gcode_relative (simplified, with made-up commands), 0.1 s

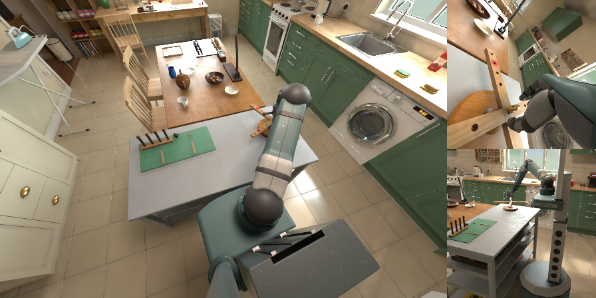R 582 -478 148, 4 -19 -98, 81 -56 15, 29, tips 15 17 124, 15 77 125, 6 43 74. Base. Head -22 57. Camera 5 146 907, 50 -21 -84, -38 -93 0

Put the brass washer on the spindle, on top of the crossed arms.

G91 G1 X0.0 Y-1.3 Z0.9 A2.2 B-1.3 C-2.9 S30.2
